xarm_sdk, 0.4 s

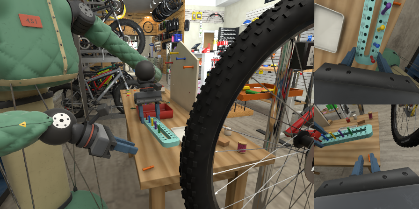R 593 -81 94, 53 68 -51, 79 -61 0, 20. L 536 143 96, 19 -17 -97, -68 -73 0, 59. Camera 864 -453 362, -42 86 -28, 90 44 -1
right.set_servo_cartesian([592.9, -81.1, 94.0, -179.6, -59.2, 51.7])
right.set_gripper_position(156)
left.set_servo_cartesian([536.4, 142.9, 95.8, -179.8, -14.6, -43.1])
left.set_gripper_position(456)

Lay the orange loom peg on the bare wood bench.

right.set_servo_cartesian([592.9, -81.2, 93.7, -179.7, -59.2, 51.7])
left.set_servo_cartesian([530.6, 136.7, 64.9, -180.2, -14.2, -43.1])
left.set_gripper_position(379)
